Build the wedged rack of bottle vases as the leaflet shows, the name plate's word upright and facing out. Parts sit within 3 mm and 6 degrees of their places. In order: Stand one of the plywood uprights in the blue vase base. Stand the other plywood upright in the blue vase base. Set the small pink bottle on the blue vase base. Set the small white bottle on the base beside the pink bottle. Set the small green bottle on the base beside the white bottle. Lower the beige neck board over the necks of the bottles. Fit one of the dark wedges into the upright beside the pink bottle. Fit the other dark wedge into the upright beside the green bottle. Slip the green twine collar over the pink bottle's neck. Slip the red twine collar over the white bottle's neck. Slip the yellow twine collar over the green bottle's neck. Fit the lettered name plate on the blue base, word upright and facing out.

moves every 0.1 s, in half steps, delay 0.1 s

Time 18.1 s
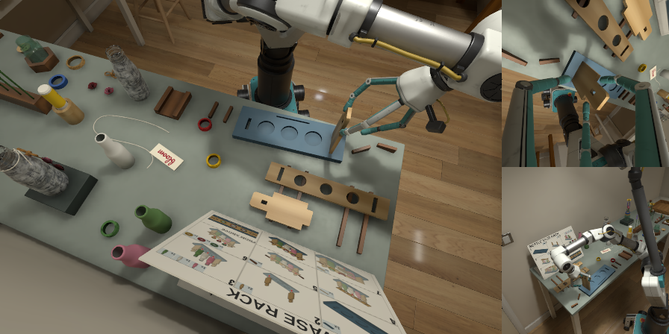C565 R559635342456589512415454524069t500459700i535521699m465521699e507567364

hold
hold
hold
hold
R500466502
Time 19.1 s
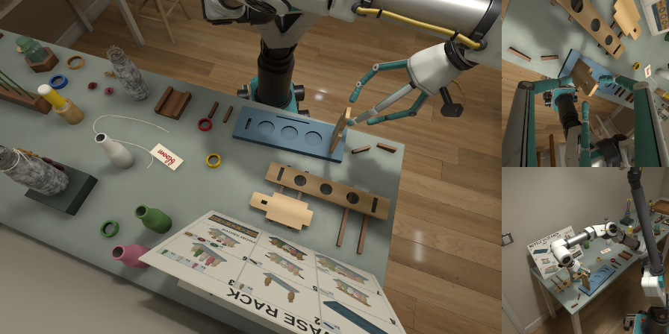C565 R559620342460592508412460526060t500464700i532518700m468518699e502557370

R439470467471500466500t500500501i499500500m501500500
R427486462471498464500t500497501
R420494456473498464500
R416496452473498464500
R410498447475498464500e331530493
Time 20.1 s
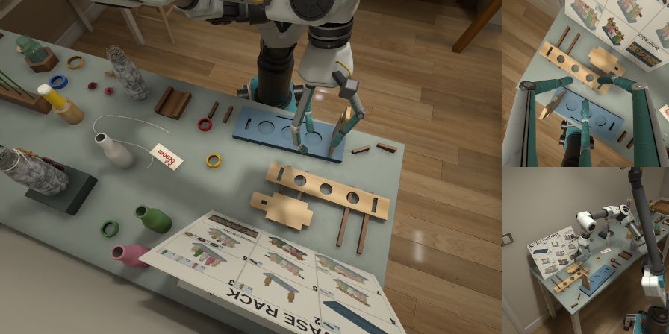C565 R526617317515595472406522527057t500465700i530517699m470517699e431566371

R409576437502496468500
R422594446508498471500
R434606451514498475500e429602510
R443608458518500479500e450590504
R455596465519500483500e464576503
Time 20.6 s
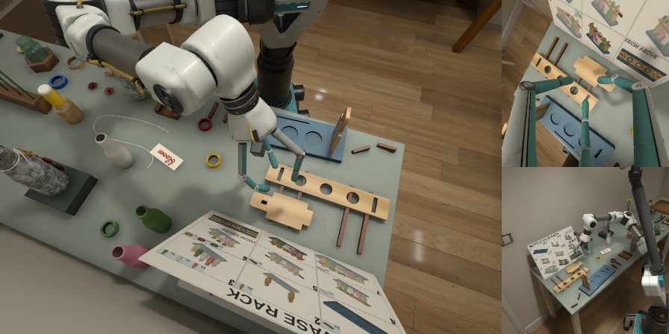C565 R509635304537590476413543526057t500465700i530517699m470517699e411588373

R466576475515502487500e478556500
R481544487e488536499
R492518495e494522498
Re498512498
R502498502500500500500
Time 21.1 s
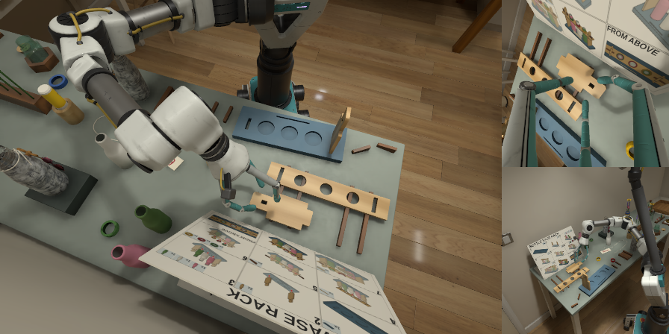C565 R503648300543589483417547531057t500465700i530517699m470517699e408596374

hold
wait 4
R502496504
hold
hold
R502496502
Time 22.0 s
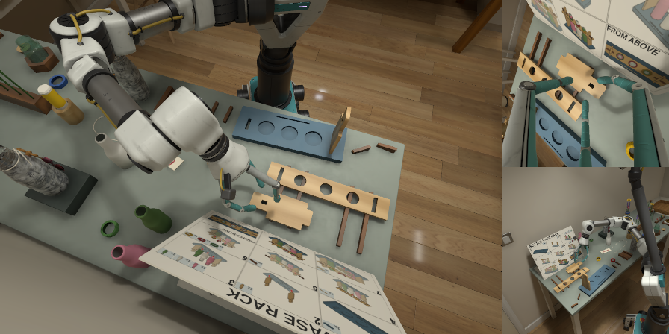C565 R503648300544588483417547531057t500465700i530517699m470517699e408596373

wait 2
R510518499
R516538497
R522552494
R524548494500500498500e509520485
R518530497e507512489
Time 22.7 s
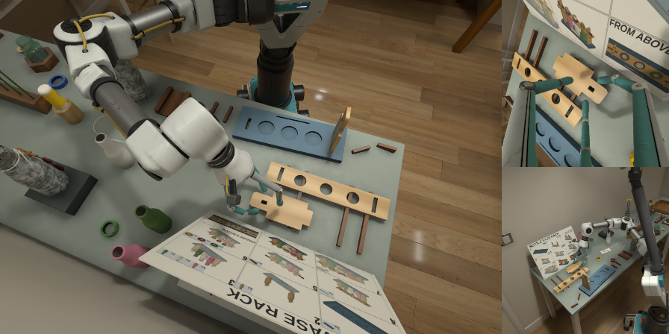C565 R506656299544588484417547531057t500465700i530517699m470517699e409598371

hold
R502504502500500500500
Rt500503500i498499500m502499500
Rt500504499i496497499m504497499
Rt500512497i485491496m515491496
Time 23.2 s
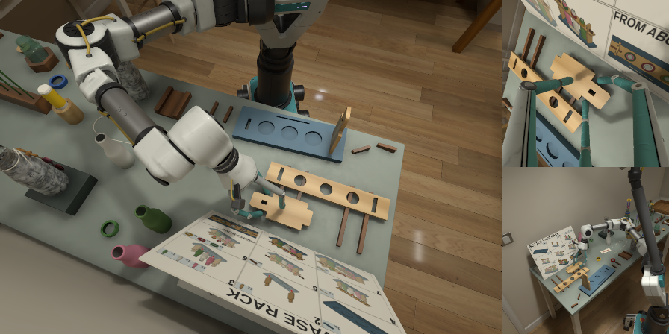C565 R507658299544588484417547531052t500468699i528516699m472516699e409599371

R502496502t500501500i499499500m501499500
Rt500506499i492496499m508496499
Rt500510498i483492496m516492496
Rt500514496i480490494m520490494
Rt500494502i501504501m500504501
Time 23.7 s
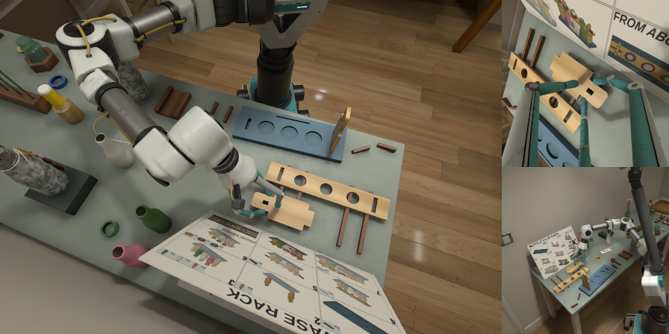C565 R507658299544588484417547531032t500483696i524508698m476508698e409599371

Rt500492503i499505501m501505501
Rt500492504i498506502m502505502
Rt500499501m503502501
Ri496501500m504501500
Rm505500500
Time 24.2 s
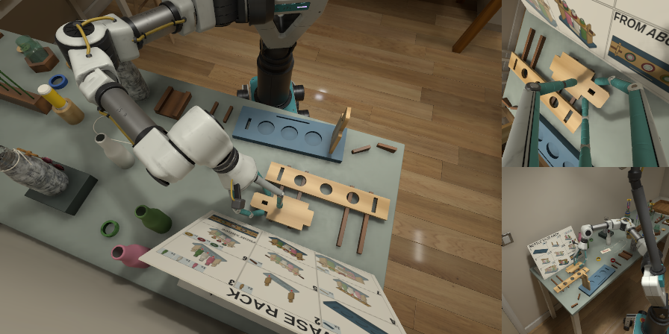C565 R507657299544588484417547531043t500474699i525515700m475515700e409599371

Ri495499499m505499499
Rm506499499
Ri494499499
Ri494499499m506499499
R502480502500500504500
R506448502505500512500i493498498m507498498
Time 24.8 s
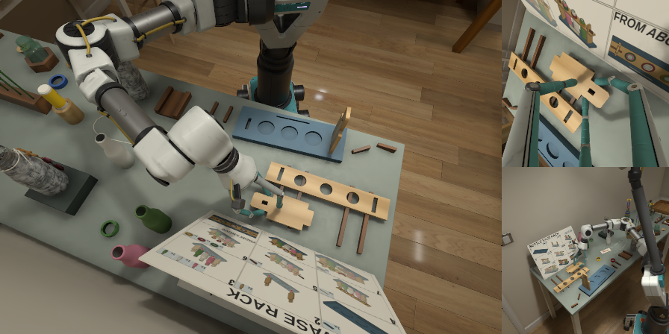C565 R507658299544588484417547531042t500474699i525514700m475514700e410598371

R508416499508500519500
R512394499508500525500i492498498m508498498
R512384499510500529500e580418470
R512380501510500529500i492498498e584418475
R507384513510500527500i491498498m509498498e577422486
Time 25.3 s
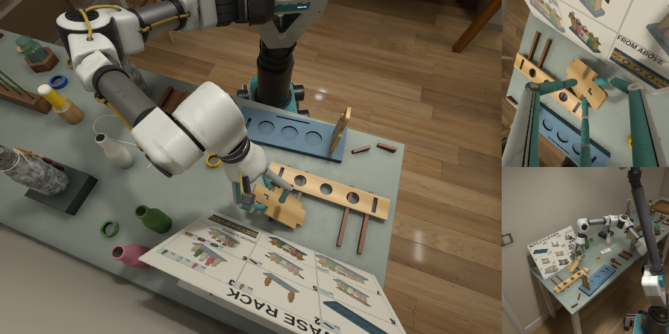C565 R508639298530595489411532533042t500474699i524514700m476514700e423583365

R499394536508500523500
R485416565505498518500
R475442592503496510500m510498497
R467466611i490498497
R463482619500496500500m510498497e428502554
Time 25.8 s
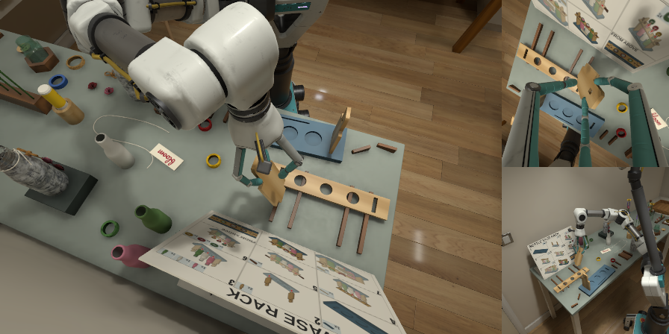C565 R505621310516598494407517533041t500474699i525513700m476513700e424573370

R463494621500496500500i489498498m510498498e424508558
R465500623500494500500i489498498m511498498e430514556
R465506623e430520558
R465510621502496500500i488498498m512498498e434526555
R465512621502496500500e434528559
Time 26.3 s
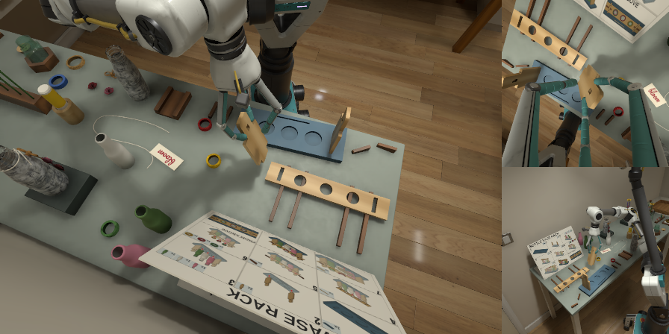C565 R496621336517598493406518530041t500474699i524513700m476513700e408576384

R467512621502496500500i488498497
R469512613502496500500i487498497
R473510594502496500500m513498497e455544536
R481506568e469538520
R493502537i487498497
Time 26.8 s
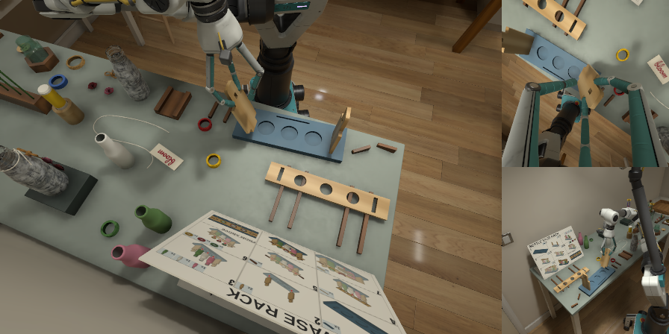C565 R489624360517598494406518527041t500474699i524513700m476513700e397582394

R499500516i486498497m514497497
hold
hold
R502496502i485498496m515497496
hold
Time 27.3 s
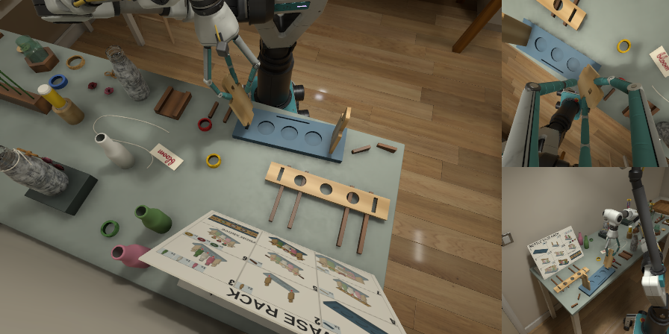C565 R488624363517598495405518527041t500474699i524513700m476513700e397583394

hold
Rm516498496
Ri484498496
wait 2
R496514502m517497496
R492528503
R492532503502500500500i483497496
R494524504
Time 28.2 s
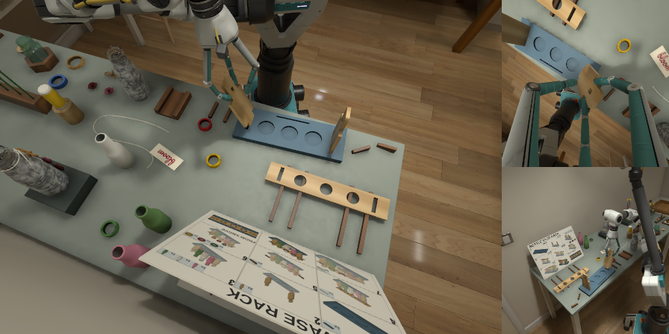C565 R487627363517598495405518527041t500474699i524513700m476513700e396586394

R490514505m518497496
R485510507
R488504507500500506500i482498495m518497495
R498502504503500512500
R516496499506500520500
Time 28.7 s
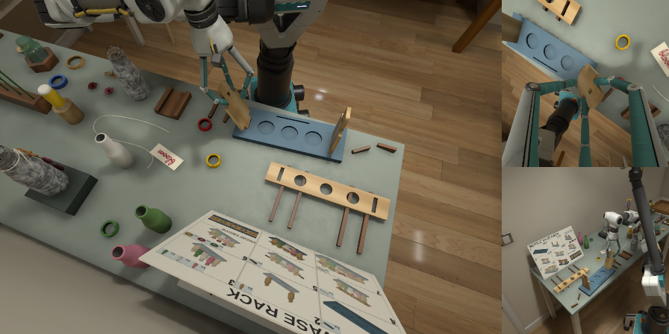C565 R484630364516599496405517527041t500474699i524513700m476513700e395587395

R528494494506500526500m519498495
R536492493506500528500i481498495e566446443
R539492491508500529500e572442444
R542492493508500531500
R541496491509500535500i480497495
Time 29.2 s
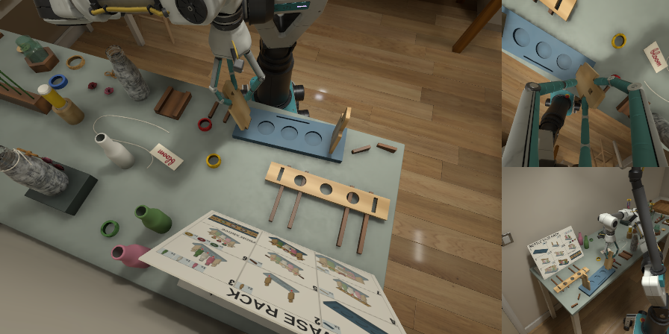C565 R489630362497600501404497527041t500474699i524513699m476513700e410575382

R543500491509500535500m520498495
R541502491509500533500
R538506493508500525500i479497495
R530510494505500518500
R520512496
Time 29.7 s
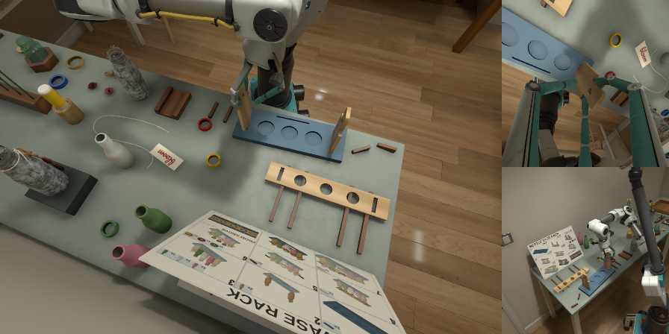C565 R496630361473596508408472526040t500474699i524513699m476513700e429567371

R512512499m521497495
R506512502i478497495
R504512502
Rm521498494
hold
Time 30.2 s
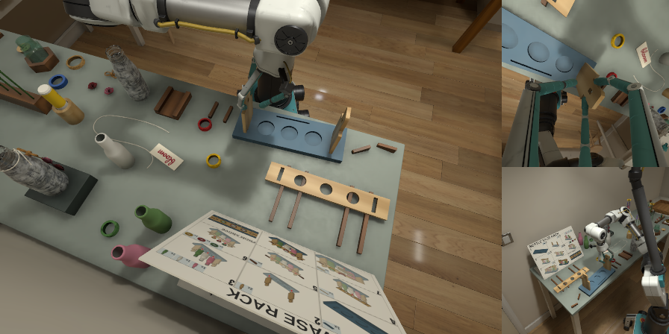C565 R498633360471595509408470526040t500474699i524513700m476513700e431568369

Rm522497494
Ri477497494
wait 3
Rt500494500i482501495m517501495
R504498502t500488500i488504496m511504496
R506500502t500486500i494507496m506507496
Ri496506497m504506497
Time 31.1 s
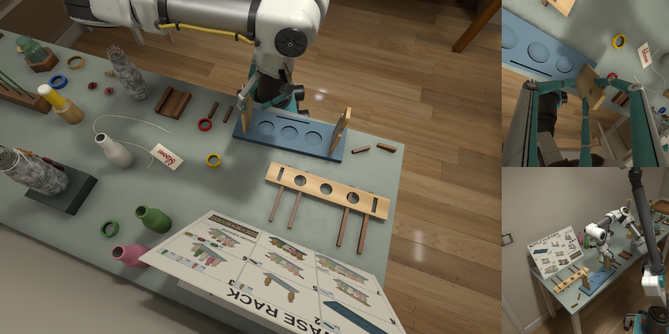C565 R498634360471595509408470526050t500465699i524517699m476517699e432568369

R506500502i498504498m502504498
R506498502i499502499m500503499
R506498502i501502500m499502500
R506498502i502502501m498502501
Ri504501501m497501501
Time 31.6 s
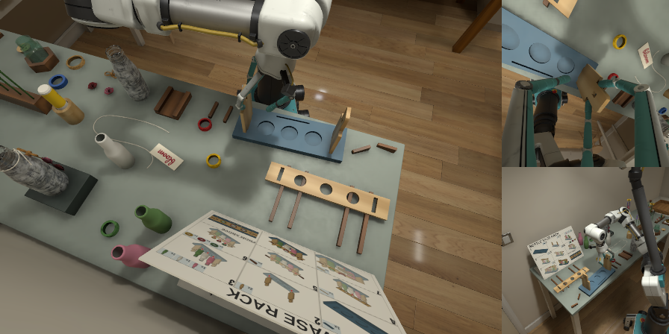C565 R499634360471595509408470526062t500459699i526524697m474524697e432568369

Ri508498502m493498502
Ri508497501m492497501
R502498502i506497501m494497501
hold
hold
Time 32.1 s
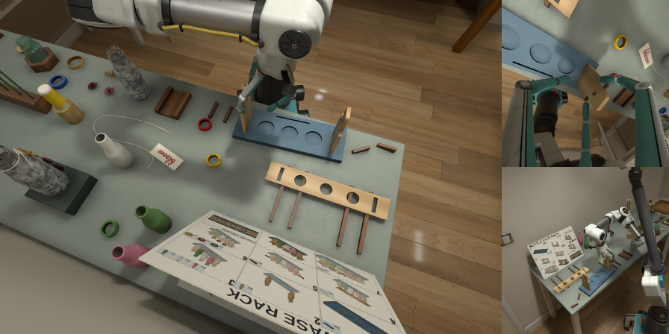C565 R499634360471595509408470526069t500459699i535521699m465521699e433568369

hold
hold
hold
hold
hold
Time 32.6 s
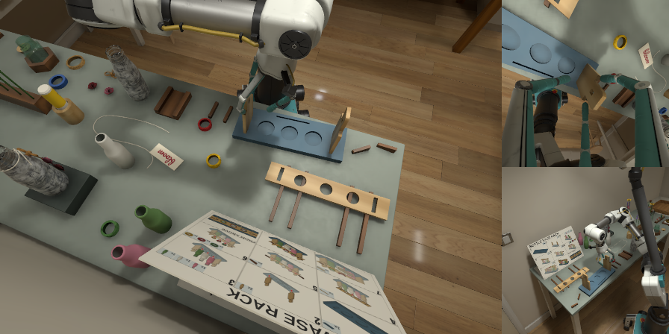C565 R499634360471595509408470526070t500459699i536520699m464521699e433568369

hold
hold
hold
R502466502e501486510
R502432502498498500500t500503500i498499500m502499500
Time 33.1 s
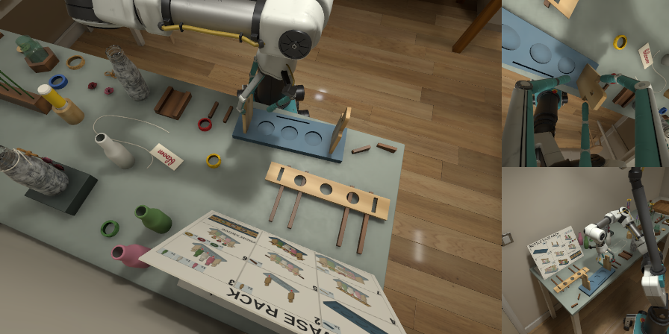C565 R499634360471595509408470526070t500459699i536520699m464521699e433567369

R500402502492492497500t500508500i493496500m507496500
R494396498486486495500t500501500i499499500m501500500
R474420478477478492500t500509498i488493498m512493498
R454450455471472492500t500503500i498499500m502499500e439504541
R439478435467470493500t500504501i496498501m503498501e423524540
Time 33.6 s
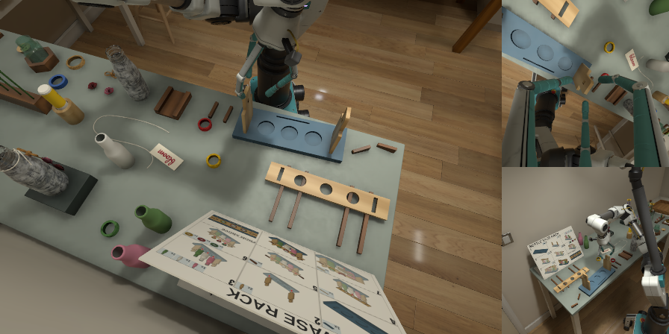C565 R497616356475597497405476520050t500468698i527515699m473516698e428562376

R430492423467468493500t500503500i495498500m504497500e415538541
R425496416465468495500t500516496i479488494m521488494
R421498412465468495500t500502500i497498500m502499500
R419498408468468496500t500496502i507504502m494504502
R414500402470466498500
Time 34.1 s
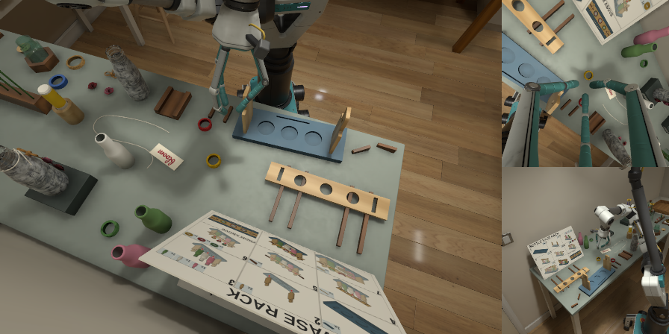C565 R481615337484594468401484501031t500475698i517510698m481511698e409572386

R414500400474466500500e423568548
R412498398476466500500
R412498398480468502500
R412500396484468503500
R414504394488470505500
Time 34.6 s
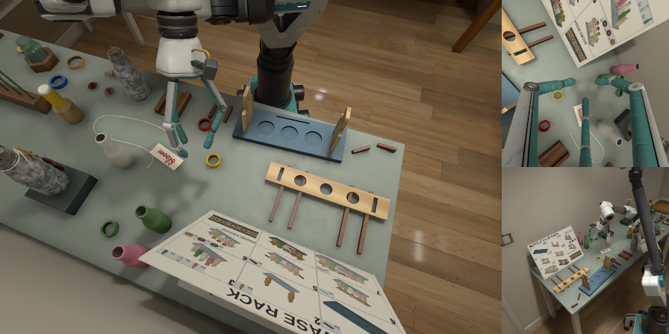C565 R463614313496587450404483479045t500471700i525515700m475515699e396585394

R414506394492472507500
R414512394495472508500
R416518394499472510500e499520490
R416524396501474510500
R420526400501476510500
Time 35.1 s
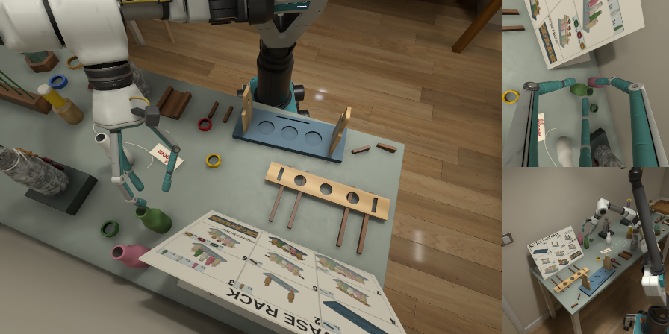C565 R444617289503585447411478460045t500471700i525515700m475515699e394591393

R431526415501480510500
R447522434501484508500
R471510462
R489502485
hold
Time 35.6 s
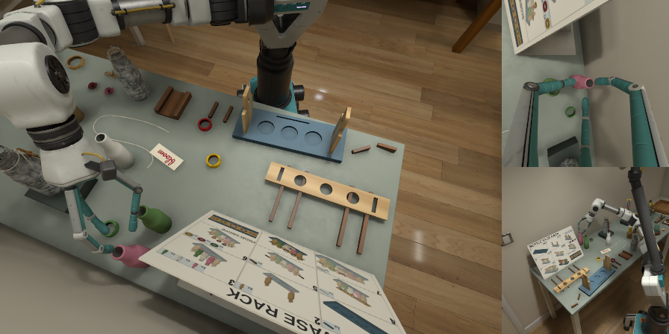C565 R431623273505586449418475448045t500471700i525515700m475515699e397593388

R502496502
hold
hold
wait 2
R500520494
R499542484
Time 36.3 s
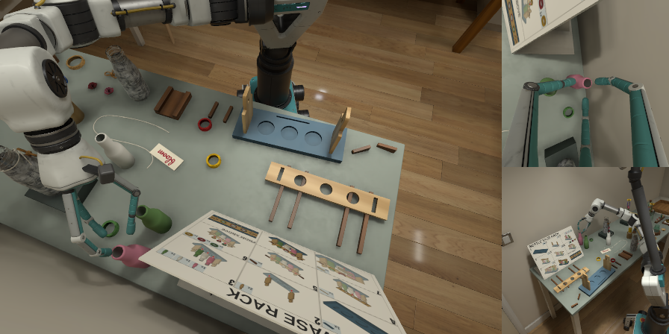C565 R431623273505586449418474449045t500471700i525515700m475515699e397593388

R498556476
R502552474
R503532482
R503514492
hold
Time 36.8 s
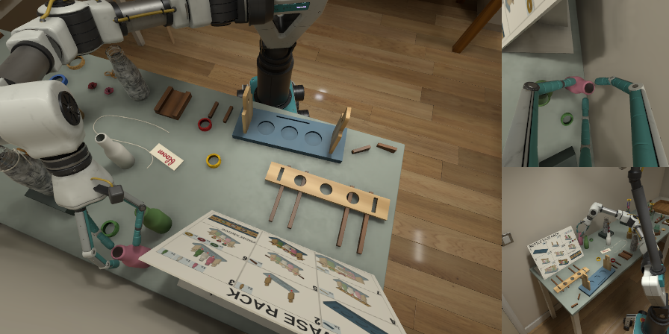C565 R431633268505586449418474449045t500471700i525515700m475515699e398596385

Rt500503500i497498500m502499500
Rt500506500i495497500m504497500
hold
Rt500504499i496498499m504498499
Rt500509497i488493496m511494497
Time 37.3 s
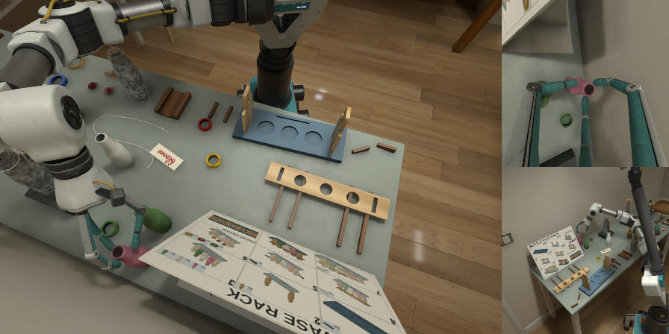C565 R431633267505586449418474449035t500477700i521512700m479512699e398596385

Rt500519494i476486491m523487492
Rt500527489i466480484m534481484
Rt500526490i467482484m534480484
Rt500523492i469483486m532480485
Rt500521493i470484486
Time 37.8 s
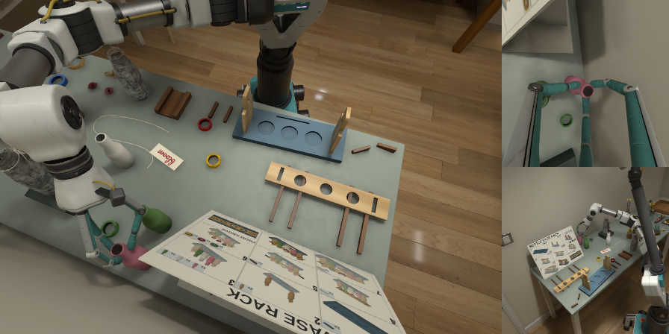C565 R431633268505586449418474449023t500483697i515508698m483511698e398596385

Rm531480486
Rt500520493i471485487m530480486
hold
hold
R504466504
